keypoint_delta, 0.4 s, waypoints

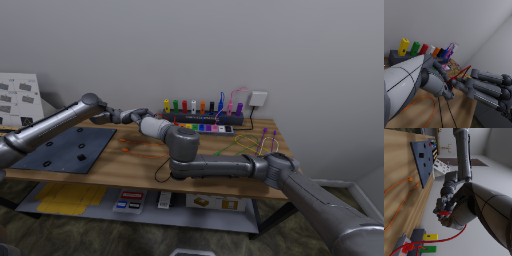R -151 373 426, -11 50 86, -95 -30 5, 14, tips 15 29 134, 16 72 135, 7 47 80, -11 43 71. L -156 397 438, 78 35 -53, -56 0 -83, 0, tips 18 -40 122, 19 -63 123, 7 -48 67, -11 -47 60. Base. Head 4 42. Camera 557, 0 68 74, 100 0 0

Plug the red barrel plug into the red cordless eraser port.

R485482518527522481515532483t500500500i499500500m500500500r500500500 L500500500t499490497i502509496m500500500r500501500 B500500500 E500500
